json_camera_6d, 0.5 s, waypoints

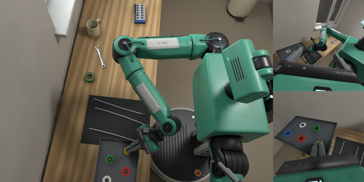R -27 243 1018, -77 52 38, -41 -85 33, 5. L 212 264 738, -54 -59 60, 82 -53 21, 110. Camera 1364, 6 -39 -92
{"right": {"position": [-0.027, 0.243, 1.018], "rotation": [-0.493, -0.097, -0.865, -0.414, -0.848, 0.331], "gripper": 0.005}, "left": {"position": [0.212, 0.264, 0.738], "rotation": [-0.192, -0.608, -0.771, 0.820, -0.530, 0.214], "gripper": 0.110}}

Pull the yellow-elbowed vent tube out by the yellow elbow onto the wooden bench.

{"right": {"position": [-0.026, 0.233, 0.995], "rotation": [-0.491, -0.098, -0.866, -0.413, -0.848, 0.331], "gripper": 0.000}, "left": {"position": [0.212, 0.264, 0.738], "rotation": [-0.191, -0.609, -0.770, 0.820, -0.530, 0.215], "gripper": 0.110}}
